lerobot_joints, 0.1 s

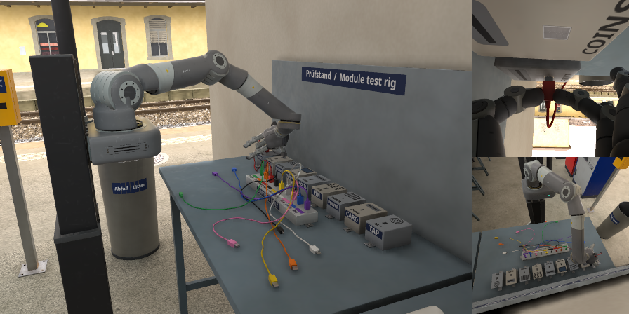R joints -28 78 -29 60 -61 -83 -10, 734 381 84, 1 79 -61, -100 2 1, 11, tips 0 -21 156, 30 95 177, 0 14 160, -30 95 177. Torso joints 908. Base. Camera -35 -1163 554, 35 89 -28, 93 -38 -3
{"j1.pos": -28.0, "j2.pos": 78.0, "j3.pos": -28.8, "j4.pos": 59.9, "j5.pos": -61.5, "j6.pos": -82.6, "j7.pos": -10.5, "grip.pos": 7, "thumb_x.pos": 0.0, "thumb_y.pos": -20.8, "thumb_z.pos": 156.0, "index_x.pos": 30.3, "index_y.pos": 94.9, "index_z.pos": 176.6, "middle_x.pos": 0.0, "middle_y.pos": 13.6, "middle_z.pos": 159.7, "ring_x.pos": -30.3, "ring_y.pos": 94.7, "ring_z.pos": 176.6, "t1.pos": 908.2, "forward.pos": 0.0, "left.pos": 0.0, "turn_left.pos": 0.0}

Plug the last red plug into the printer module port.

{"j1.pos": -27.8, "j2.pos": 79.2, "j3.pos": -28.7, "j4.pos": 58.8, "j5.pos": -61.6, "j6.pos": -82.4, "j7.pos": -10.4, "grip.pos": 0, "thumb_x.pos": 0.0, "thumb_y.pos": 0.1, "thumb_z.pos": 144.1, "index_x.pos": 30.3, "index_y.pos": 94.8, "index_z.pos": 176.7, "middle_x.pos": 0.0, "middle_y.pos": -20.4, "middle_z.pos": 134.7, "ring_x.pos": -30.3, "ring_y.pos": 94.5, "ring_z.pos": 176.7, "t1.pos": 908.0, "forward.pos": 0.0, "left.pos": 0.0, "turn_left.pos": 0.0}
